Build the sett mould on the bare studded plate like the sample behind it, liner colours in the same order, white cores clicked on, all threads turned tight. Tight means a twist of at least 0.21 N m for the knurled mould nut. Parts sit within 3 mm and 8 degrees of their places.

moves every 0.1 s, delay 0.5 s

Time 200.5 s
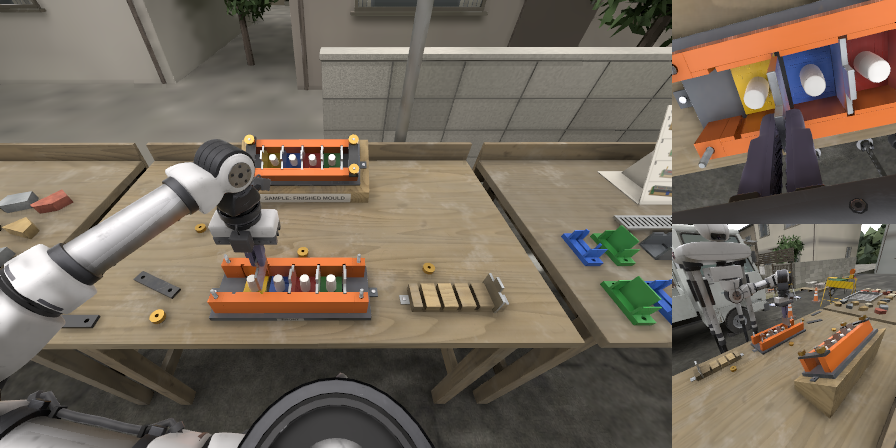C544 R461611334500600501600500498005e411565259 E500545

R500504500
R500505500
R500505500
R500505499
R500505499
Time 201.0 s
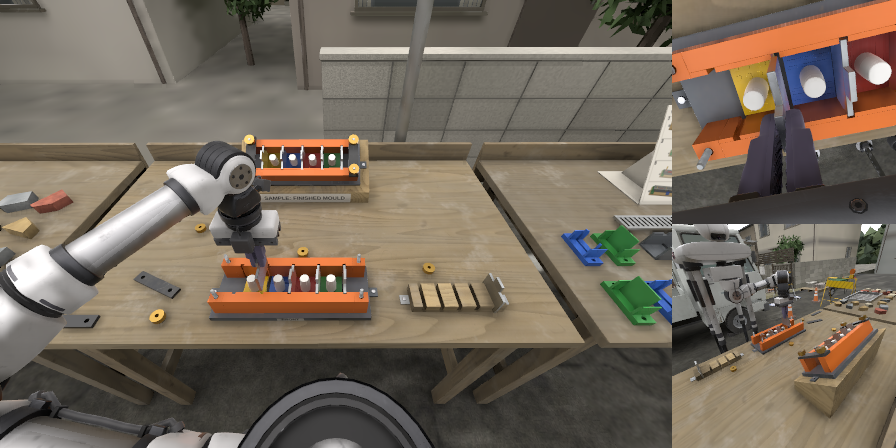C544 R461612335500600501600500500005e411566259 E500545

R500504500
R500504500
R500505500
R500505500
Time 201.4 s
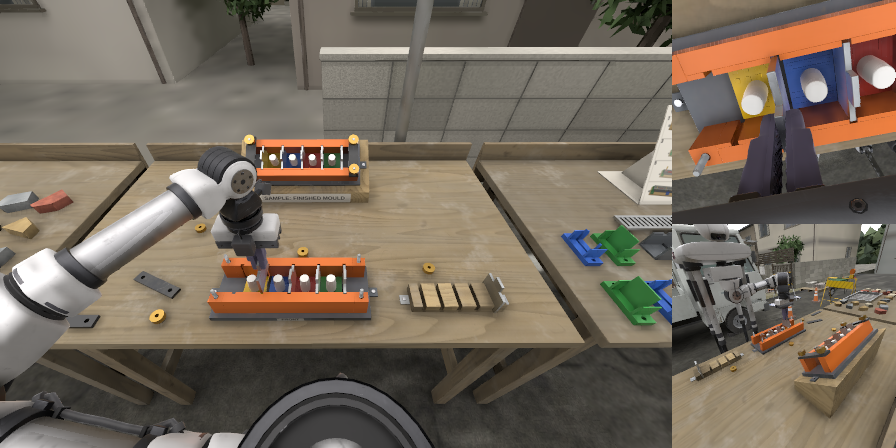C544 R461615335500600501600500500005e411567258 E500545

R500505500
R500505500
R500504500
R500504500
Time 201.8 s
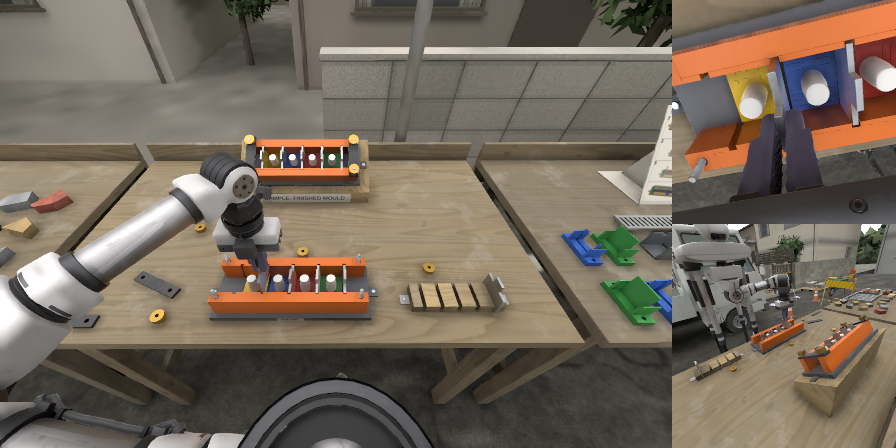C544 R461617334500600501600500500005e411568258 E500545

R500505500
R500505500
R500504500
R500504500
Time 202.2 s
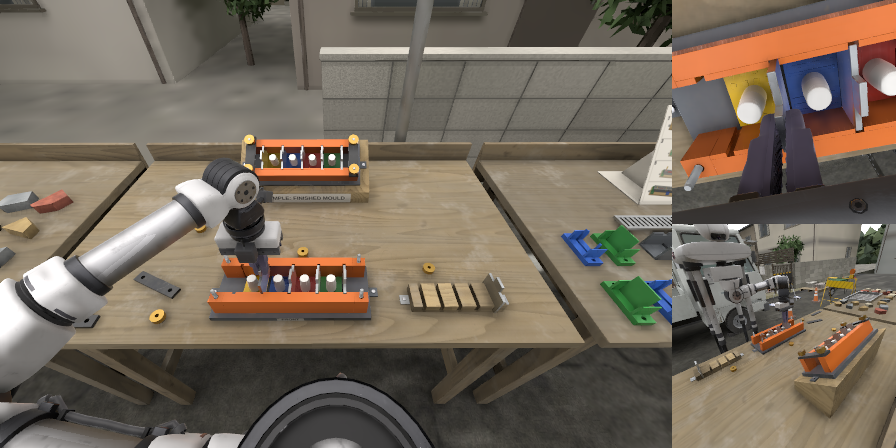C544 R461619334500600501600500500005e410569258 E500545

R500505500
R500505500
R500504500
R500504500
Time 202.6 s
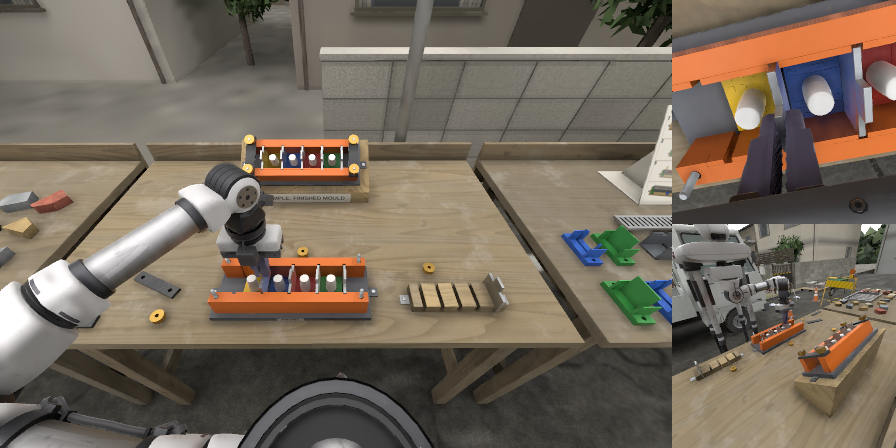C544 R461622334500600501600500500005e410570258 E500545

R501505500
R501505500
hold
hold
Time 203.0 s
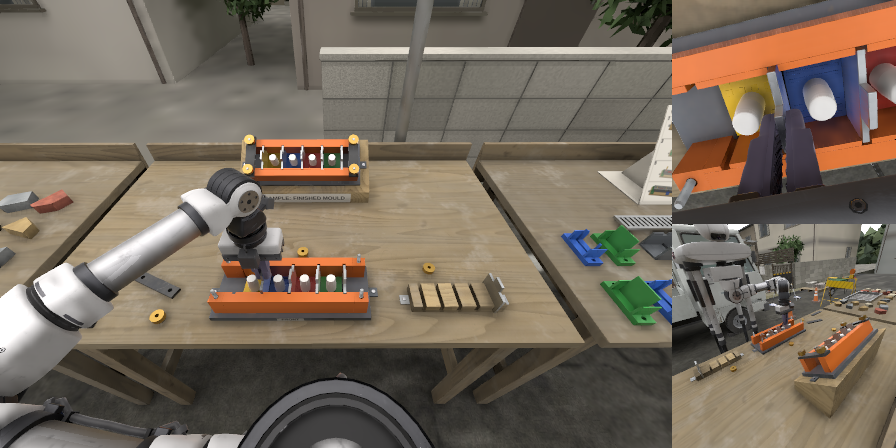C544 R461624335500600501600500500005e410571258 E500545

R500501500500500500511
hold
hold
hold
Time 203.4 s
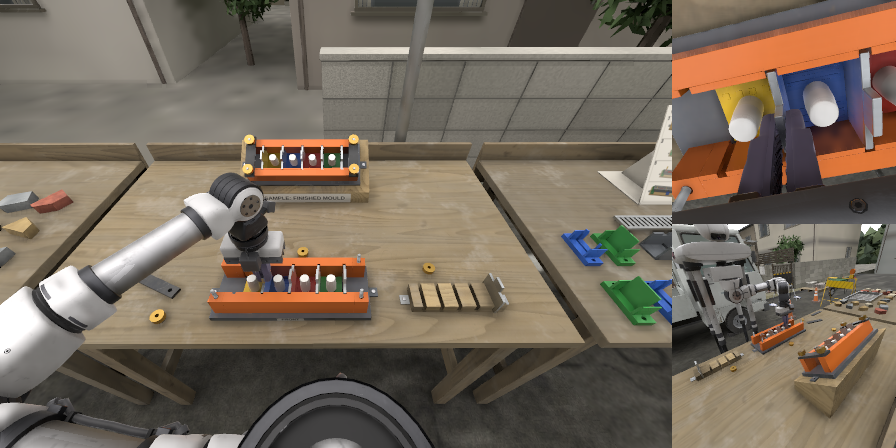C544 R461626335500600501600500500005e410572259 E500545

hold
hold
R501487500
R505476500500500500506
R521478499
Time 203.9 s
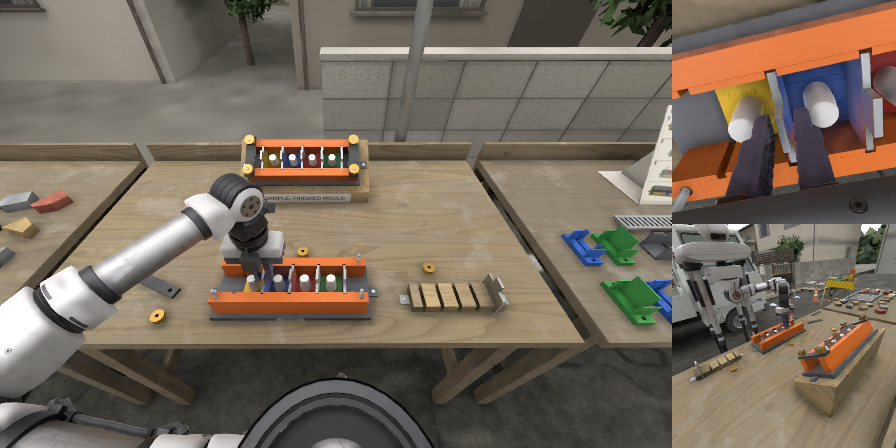C544 R461626335500600501600500500016e410572259 E500545

R538487499
R548494500
R551497500
R552499499
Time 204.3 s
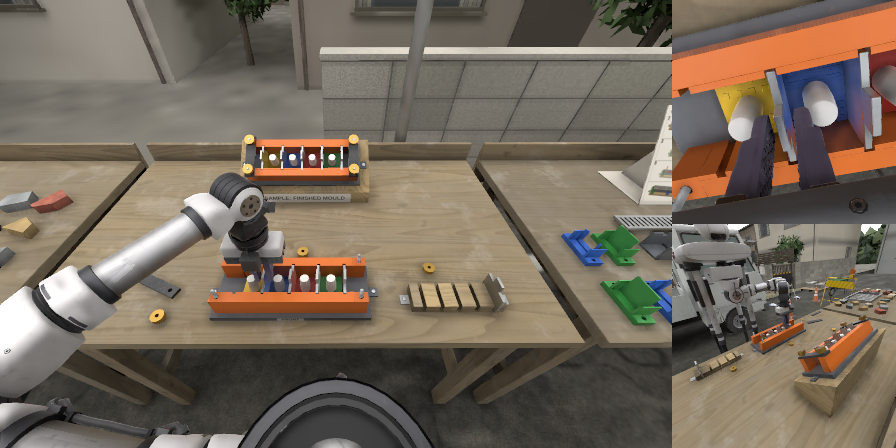C544 R461622334500600501600500500016e411569259 E500545

R552500499e516495543
R552500500
R552499500
R553499499
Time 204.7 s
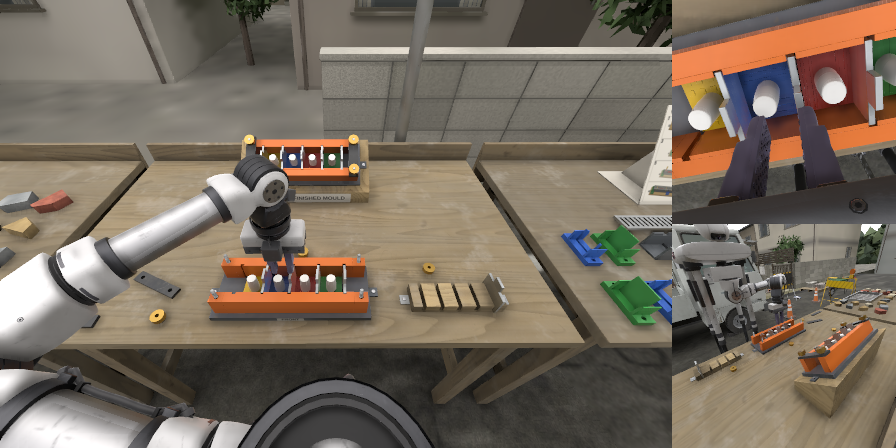C544 R478617334500600501600500500022e414564272 E500545

R553500499
R552500500
R552499500
R552499499500501500500
